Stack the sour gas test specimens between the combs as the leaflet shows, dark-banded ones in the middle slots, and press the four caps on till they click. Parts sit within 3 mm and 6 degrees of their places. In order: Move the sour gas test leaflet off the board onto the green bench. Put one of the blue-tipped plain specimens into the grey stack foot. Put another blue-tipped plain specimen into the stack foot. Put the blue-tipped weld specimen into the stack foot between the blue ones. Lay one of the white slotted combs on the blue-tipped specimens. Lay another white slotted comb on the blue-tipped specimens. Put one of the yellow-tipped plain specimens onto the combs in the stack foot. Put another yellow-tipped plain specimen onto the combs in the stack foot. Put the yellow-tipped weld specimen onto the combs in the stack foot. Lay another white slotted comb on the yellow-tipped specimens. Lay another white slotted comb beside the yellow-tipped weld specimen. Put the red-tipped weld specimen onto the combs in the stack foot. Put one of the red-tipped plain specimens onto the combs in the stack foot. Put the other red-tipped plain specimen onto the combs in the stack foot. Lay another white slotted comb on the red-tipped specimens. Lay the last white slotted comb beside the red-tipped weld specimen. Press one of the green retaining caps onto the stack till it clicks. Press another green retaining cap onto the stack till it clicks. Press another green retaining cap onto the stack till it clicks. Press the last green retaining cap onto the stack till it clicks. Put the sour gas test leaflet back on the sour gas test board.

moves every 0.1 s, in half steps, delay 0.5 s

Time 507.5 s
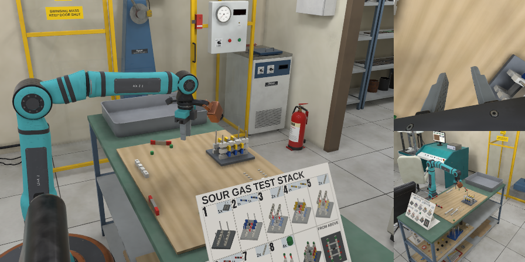C524 R486659593500600500541500591038

R383530469499550503500
R391530470499548503500
R403532473500542500500
R424536479500532500500
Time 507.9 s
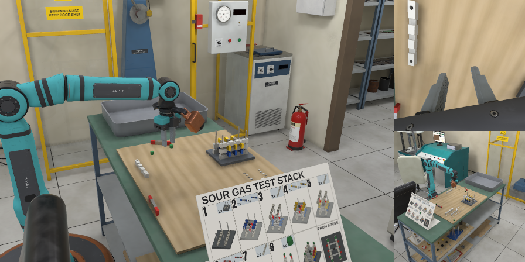C524 R469664588501600500565500576038

R447542485500522500500
R470538492
R485526496
hold
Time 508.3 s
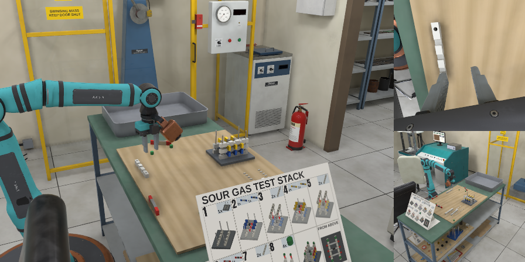C524 R451669583500600500583500556038

hold
hold
hold
hold
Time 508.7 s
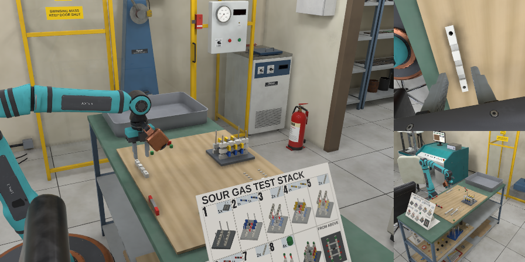C524 R443675581500600500589500545038

hold
R498500501
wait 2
R499514503
R499528503
R499544503
R498552501
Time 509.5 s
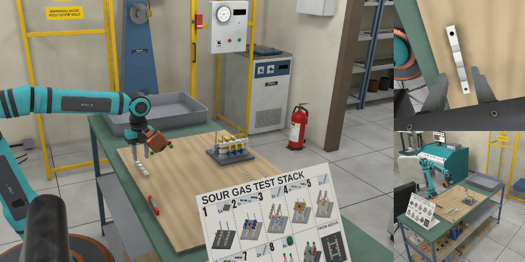C524 R443677581500600500589500545038

R498550501
R496542502
R498524501
hold
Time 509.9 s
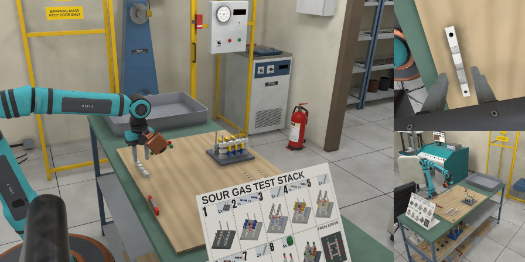C524 R443679581500600500589500545038

hold
hold
R498498501500500500463
hold
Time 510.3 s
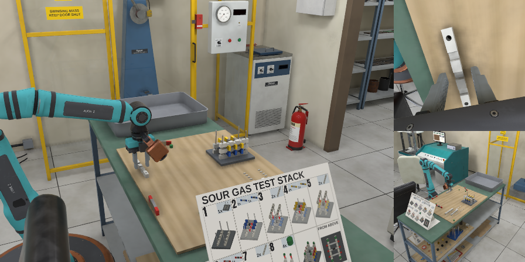C524 R443687581500600500589500545038

hold
hold
hold
hold
R498486501
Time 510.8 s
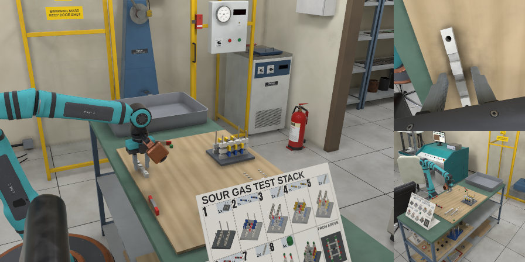C524 R443688581500600500589500545032

R498462501
R509438505500496500500
R522418509500488500500
R547416520500476500500
R570422531500464500500
R590432541500456500500
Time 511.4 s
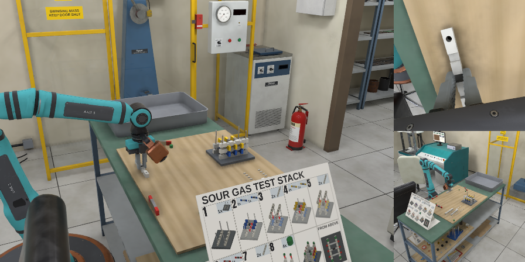C524 R443687581500600500589500545014

R602440547500452500500
R608442551500448500500
R610442550502448499500
R610444550502446499500
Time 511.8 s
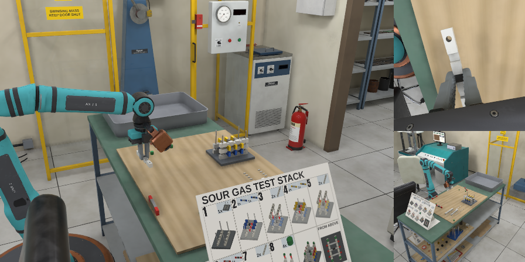C524 R447676583500600500586500552014

R610446550502446499500
R609450548499446498500
R609456548499448498500
R609464548501448497500
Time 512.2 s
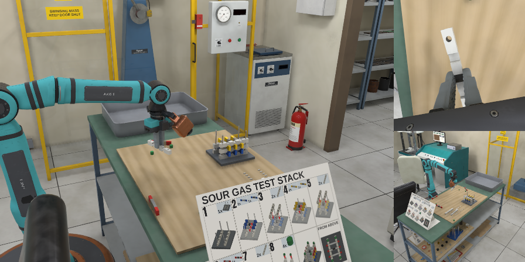C524 R463666590499600500569501572014

R609472548502448499500
R610480550502446499500
R612486549500446500500
R610492550500446500500
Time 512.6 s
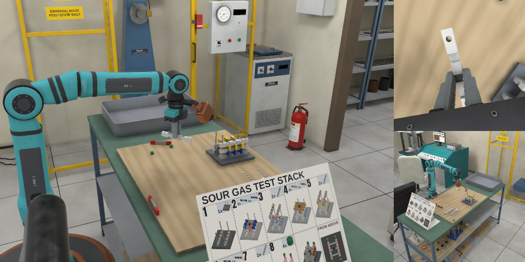C524 R481658598500600500545501589014

R609496548500448500500
R609498548502448499500
R609498548502448499500
R605498545502448499500
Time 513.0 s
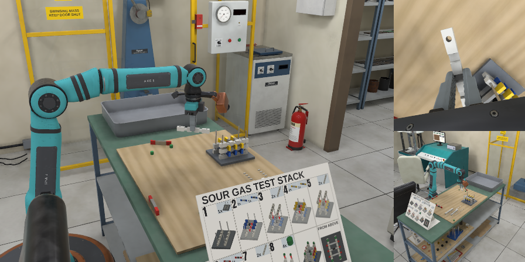C524 R498654606500600500518500598014

R600498543500450500500
R583502536500460500500
R559510527500470500500
R534512515
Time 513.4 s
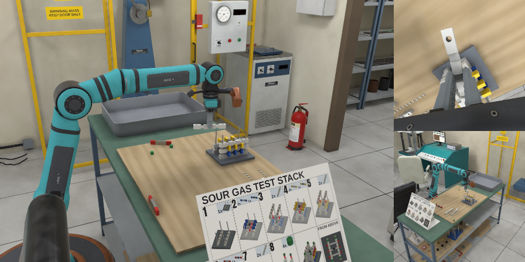C524 R516653614500600500489500599014

R514508507
hold
hold
hold
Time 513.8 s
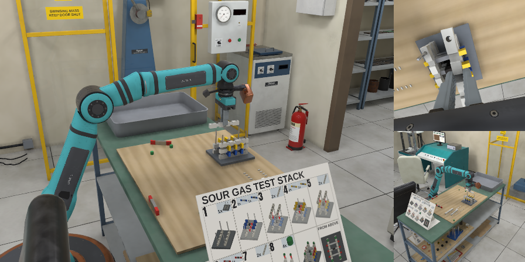C524 R531654621499600500464500593014

hold
hold
hold
hold
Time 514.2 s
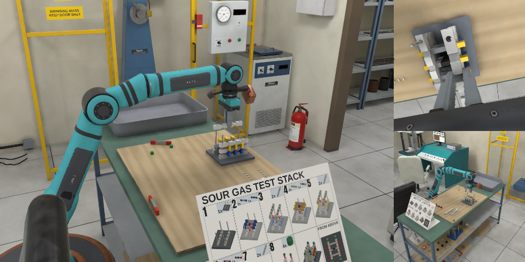C524 R534656622500600500459500591014

R496494497
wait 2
R496498500501498497500
R496500500
R496506500
R496512497
R496520497
R497528499
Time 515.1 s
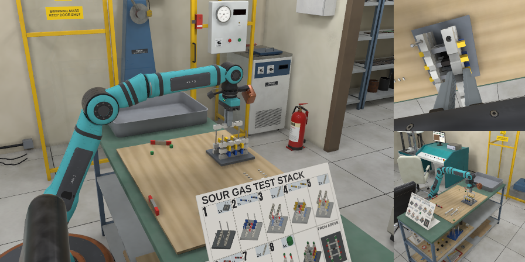C524 R535655622500600500459500591014

R497538499
R497548499
R497550499
R497546499
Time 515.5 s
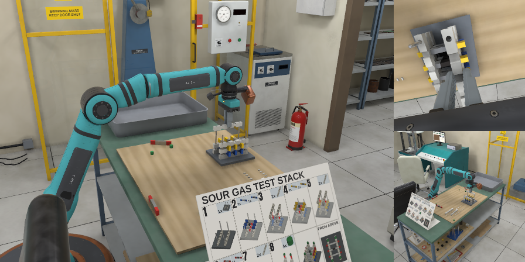C524 R534657622501600500458500591014

R497536499
R497526499500500500500
R497514499
hold
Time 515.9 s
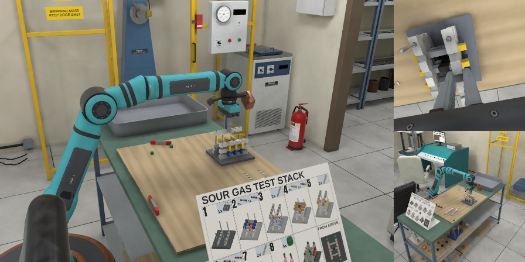C524 R534664622500600500458500591014

hold
hold
R497498499500500500511
hold
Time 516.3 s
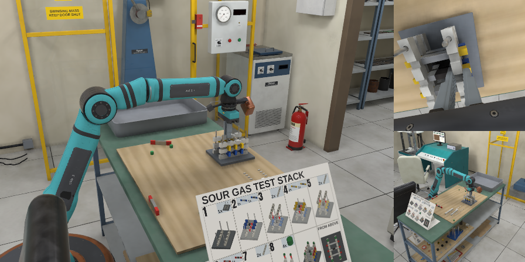C524 R534670622500600500458500591014

hold
hold
R497494499
R497474499
R496452495
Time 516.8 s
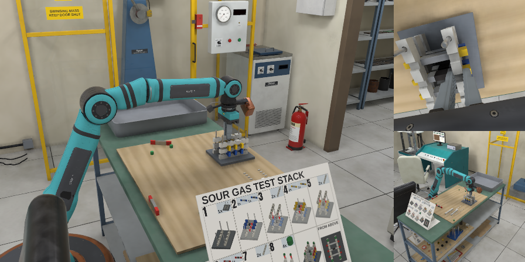C524 R534671622500600500458500591017

R494426483
R493412466500500500510
R491418438
R488436413500498500500
R486462385
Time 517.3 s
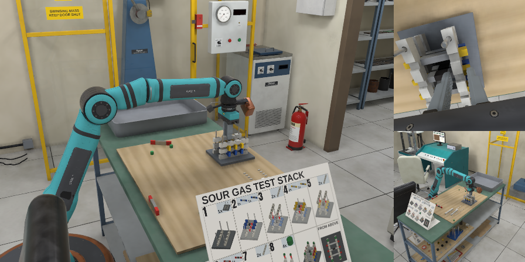C524 R534670622500600500458500591025

R482482369
R482496358500498500500
R480504355
R480512355500496500500
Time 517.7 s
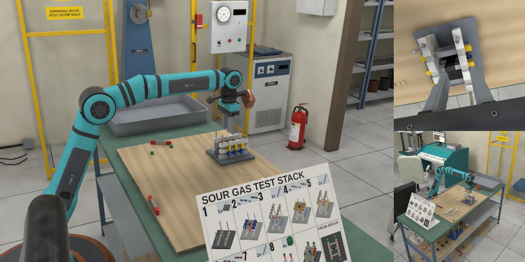C524 R534659618500600500458500591035

R480516355
R480520355
R480524355497498499500
R481526356497498499500
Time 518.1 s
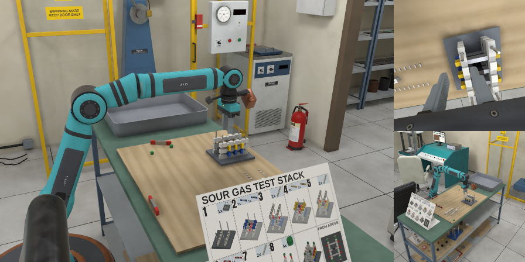C524 R532654599500600500457500590035

R479528357497496499500
R481528356
R481528356500496500500
R480528355
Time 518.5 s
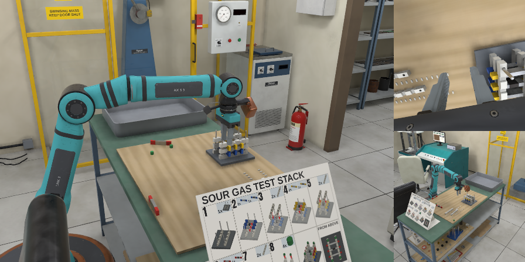C524 R529657577500600501456499590035

R481530356
R481528356
R481528361498498501500
R482528373
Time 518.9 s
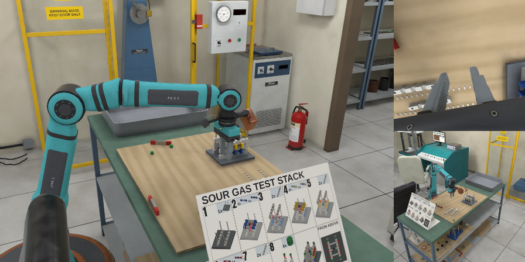C524 R527662555500600500454500589035

R485530394
R487536426499498498500
R491540453
R495530476
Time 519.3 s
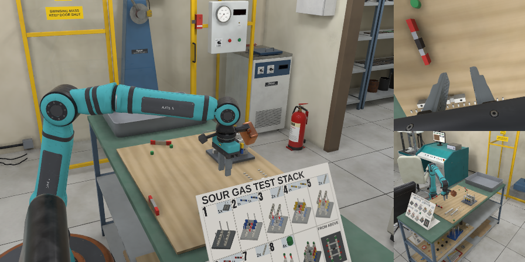C524 R524667532500600501453499588035

hold
R498506496
hold
hold
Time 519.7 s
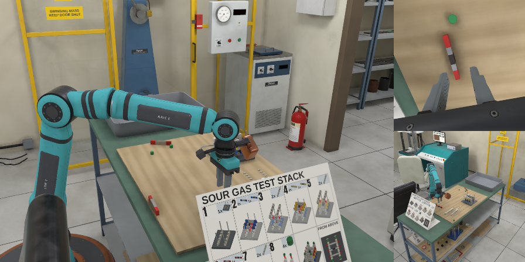C524 R522672514500600501453499588035

hold
hold
hold
R498496501
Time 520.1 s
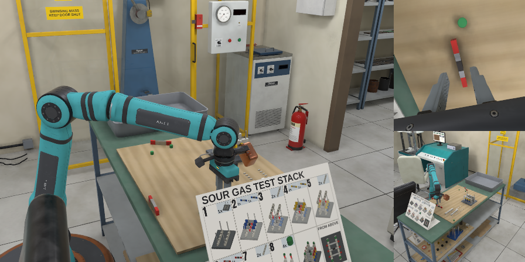C524 R522676511500600500452500588035

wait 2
R500512500
R501528502
R501546502498498501500
R498554501
R497550499
R497540499500500500500
R497524499
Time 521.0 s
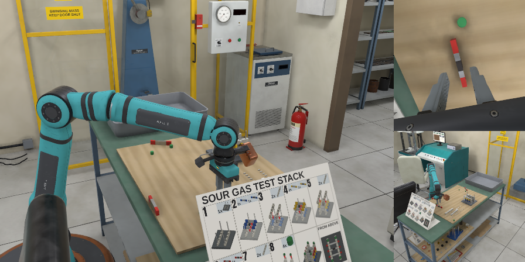C524 R522676512500600500452500588035

hold
hold
hold
R498498501500500500466
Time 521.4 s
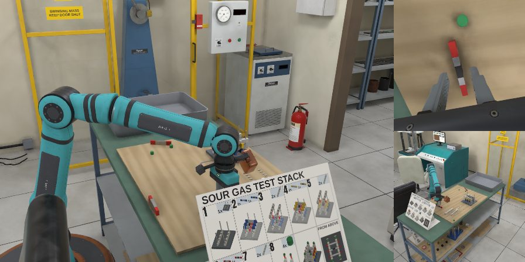C524 R522684512500600499451500587035

hold
hold
hold
R499498498
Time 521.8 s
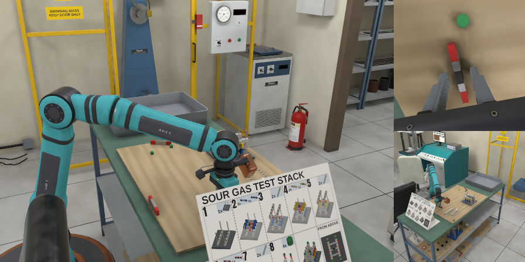C524 R522688512500600500452500587035

hold
R497486499
R498462501
R498436510500496500500
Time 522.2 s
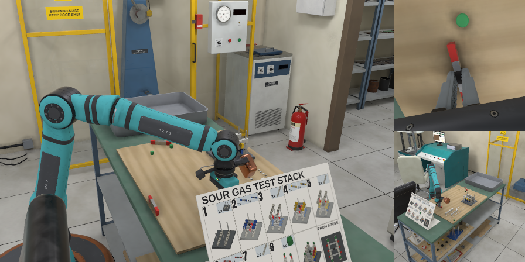C524 R522688512500600500452500587010

R501414526500490500500
R506410550500478500500
R511414579500468500500
R513424602500458500500
R515434617502452499500
R516444623502448499500
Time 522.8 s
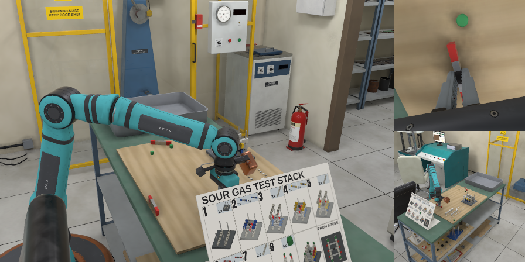C524 R523684512500600500451500587010

R515456626503448501500
R516466627501448502500
R516476627501448502500
R518486627502448499500
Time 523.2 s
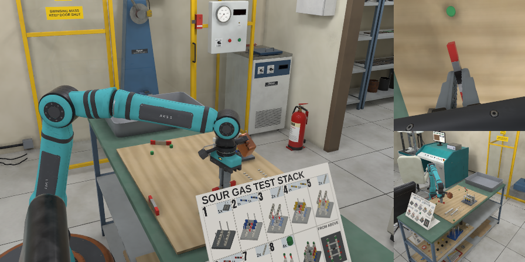C524 R524671522500600499439501579010

R518492627502448499500
R516494627502446499500
R516496627502446499500
R516496627500446500500
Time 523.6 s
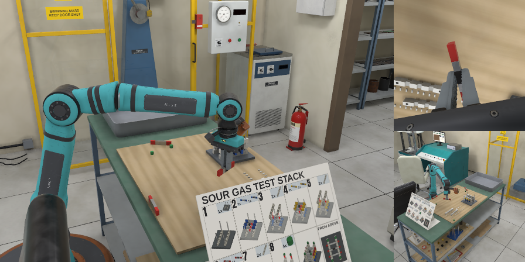C524 R527663542500600499419500559010

R516498627500448500500
R516496627500448500500
R516496627503448501500
R518496627503448501500
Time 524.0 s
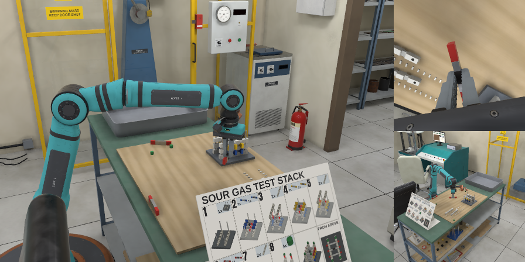C524 R530662562500600499406500534010

R517496625503448501500
R516496623500450500500
R514496615500452500500
R510502597500460500500
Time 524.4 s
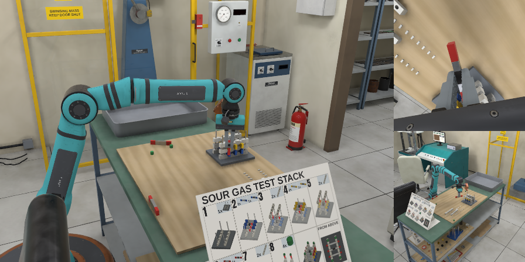C524 R533662582500600499400500506010

R507508570502470499500
R504512540502482499500
R500506518
hold
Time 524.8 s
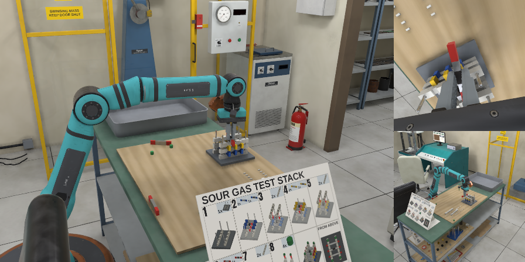C524 R536662602500600500403500477010

hold
hold
hold
R498498501
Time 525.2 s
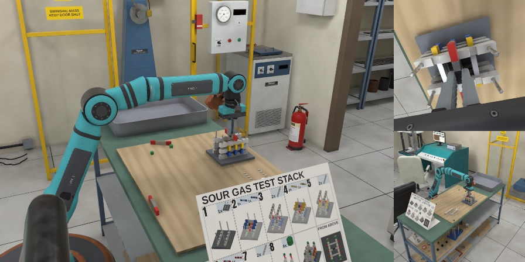C524 R537663615500600500409500460010

R498500501
R496504502
R496508500
R497510499
R497510499
R497508499
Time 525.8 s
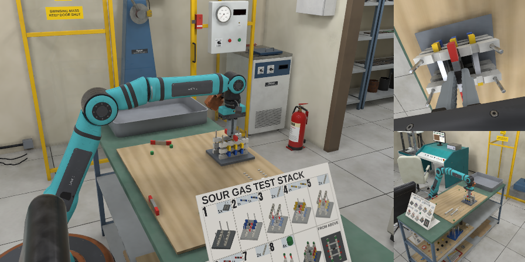C524 R538664616500600500409500458010

hold
R497500499
hold
hold
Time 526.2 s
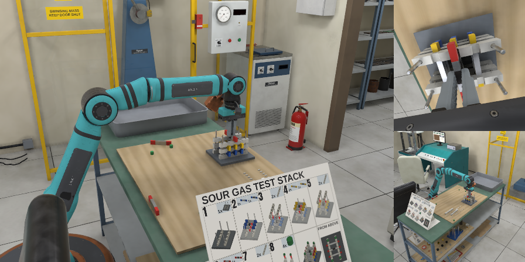C524 R537666616500600500409500458010

R497500499500500500512
hold
hold
hold
R497484499
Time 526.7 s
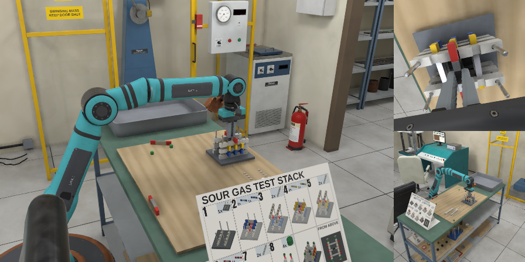C524 R537667616500600500409500458010

R496464497
R491442491
R481430478
R467434458500500500513
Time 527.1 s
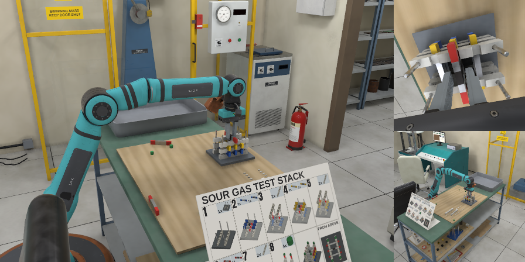C524 R538667616500600500409500458022

R449450434
R432468413500502500500
R420484396
R411494387
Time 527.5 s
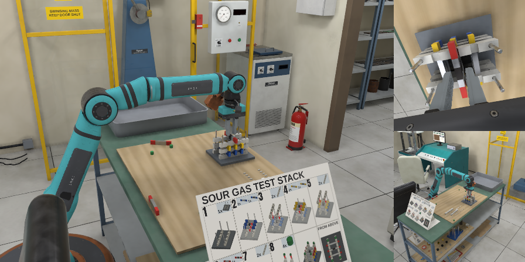C524 R537662615500600500409500458022

R409502382500502500500
R409506382
R409512382
R409516382
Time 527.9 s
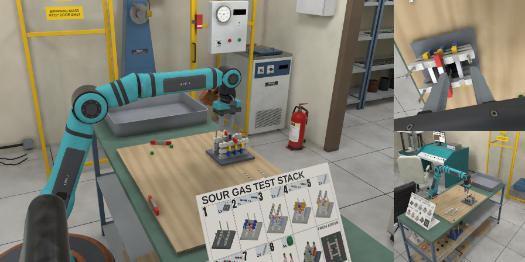C524 R530655605500600500409500458035

R409520382500502500500
R409522382
R409522382
R410522384498502501500
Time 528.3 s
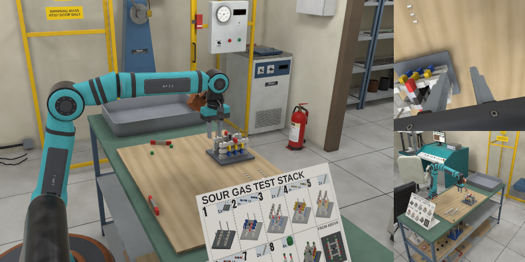C524 R516656587500600500409500459035

R410524384
R410524384498502501500
R409524382
R409524382
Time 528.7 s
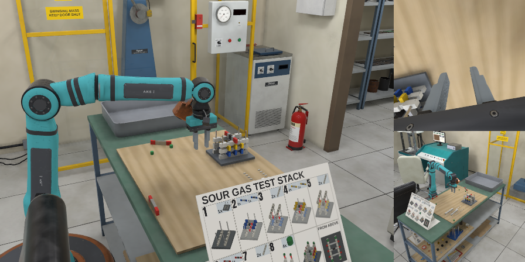C524 R502659569500600501408501460035

R409524382498502501500
R410524384
R410522384
R416524392498502501500
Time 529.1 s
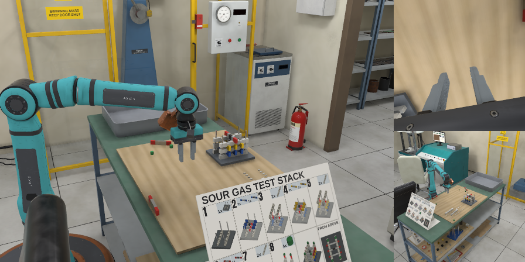C524 R489663550500600500408500460035

R426526404
R443530425
R461538450
R478536473
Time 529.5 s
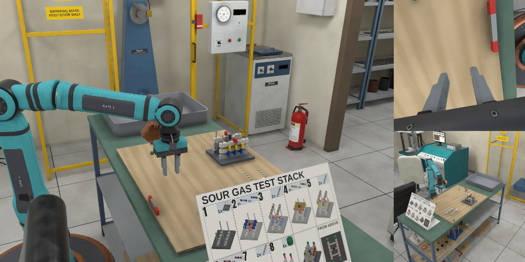C524 R475668532500600500408500461035

R490524487
hold
hold
hold
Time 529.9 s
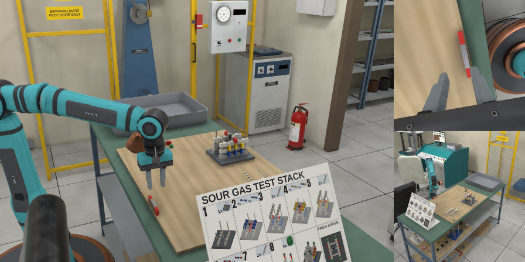C524 R464672517500600500408500462035

hold
R499514503
R499528503
R499546503
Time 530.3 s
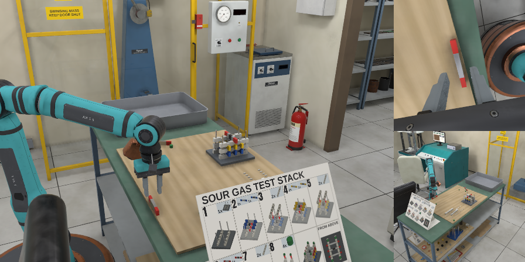C524 R462676515500600500408500462035

R499554503502502499500
R498552501
R498542501
R498526501
hold
